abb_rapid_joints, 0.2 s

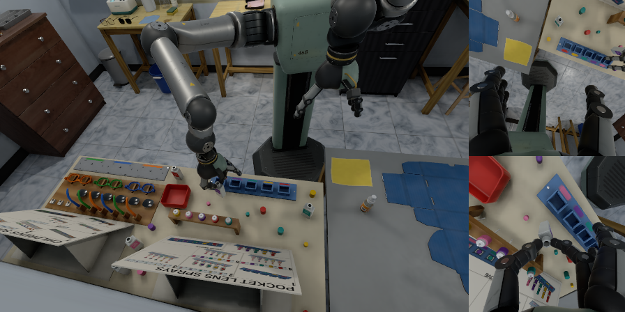R joints 122 56 -132 95 -75 17 -2, 525 -416 885, -2 1 -100, -59 80 2, 11, tips 0 -16 144, 23 79 144, 0 13 146, -23 79 144. L joints 141 -6 -113 80 -71 55 -95, 479 -80 1117, 0 0 -100, 0 -100 0, 126, tips 0 76 145, 23 -74 147, 0 -74 147, -23 -74 147. Torso joints 649. Base. Camera 932 -302 1557, -61 -6 -79, 6 99 -12
T_ROB_R: MoveAbsJ [121.9,55.9,-131.6,94.8,-74.6,17.0,-1.8], vmax, fine, tool0;
T_ROB_R: g_MoveTo 10.8;
T_ROB_R: Set_thumb [0.0,-15.6,144.3];
T_ROB_R: Set_index [23.0,79.0,144.3];
T_ROB_R: Set_middle [0.0,12.9,145.9];
T_ROB_R: Set_ring [-23.0,79.0,144.3];
T_ROB_L: MoveAbsJ [141.2,-5.9,-113.4,80.3,-71.0,54.9,-95.3], vmax, fine, tool0;
T_ROB_L: g_MoveTo 126.1;
T_ROB_L: Set_thumb [0.0,75.7,144.9];
T_ROB_L: Set_index [23.0,-74.0,146.6];
T_ROB_L: Set_middle [0.0,-74.0,146.6];
T_ROB_L: Set_ring [-23.0,-74.0,146.5];
Set_torso [648.8];
Set_base [0.0,0.0,0.0];

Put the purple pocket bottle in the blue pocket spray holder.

T_ROB_R: MoveAbsJ [123.7,56.7,-131.4,102.4,-75.4,16.2,-13.1], vmax, fine, tool0;
T_ROB_R: g_MoveTo 0.0;
T_ROB_R: Set_thumb [0.0,-10.0,142.2];
T_ROB_R: Set_index [23.0,78.6,144.4];
T_ROB_R: Set_middle [0.0,3.4,142.2];
T_ROB_R: Set_ring [-23.0,78.6,144.4];
